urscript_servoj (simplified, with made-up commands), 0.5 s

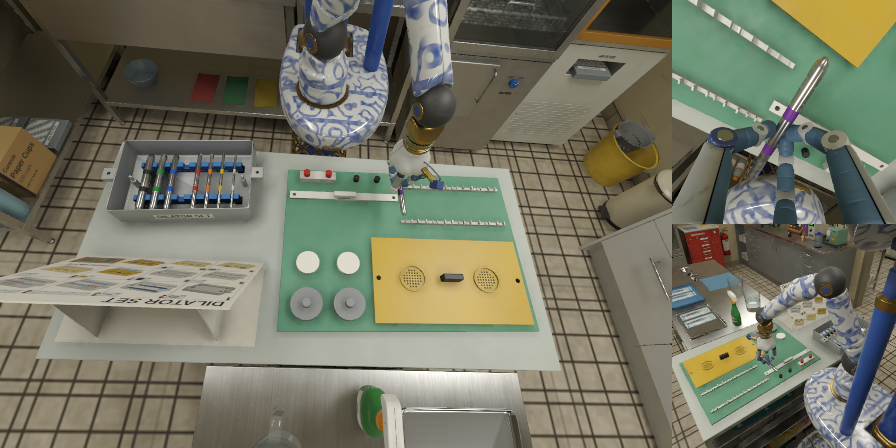R joints -46 18 -18 117 8 45 111, 395 202 100, 0 1 -100, 5 -100 -1, 7, tips 0 -18 146, 8 5 143, -4 5 145. Torso joints 582. Base. Camera 811 1 732, -42 7 -91, -2 100 8
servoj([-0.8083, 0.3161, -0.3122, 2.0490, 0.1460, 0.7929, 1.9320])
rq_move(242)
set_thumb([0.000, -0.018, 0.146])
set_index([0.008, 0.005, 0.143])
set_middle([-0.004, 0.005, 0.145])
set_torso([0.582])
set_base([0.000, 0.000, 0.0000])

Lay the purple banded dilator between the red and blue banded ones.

servoj([-0.6017, 0.2010, -0.3987, 2.2175, 0.1157, 0.7443, 1.6400])
rq_move(255)
set_thumb([0.000, -0.006, 0.141])
set_index([-0.001, -0.001, 0.137])
set_middle([0.008, -0.005, 0.136])
set_base([0.000, 0.000, 0.0003])
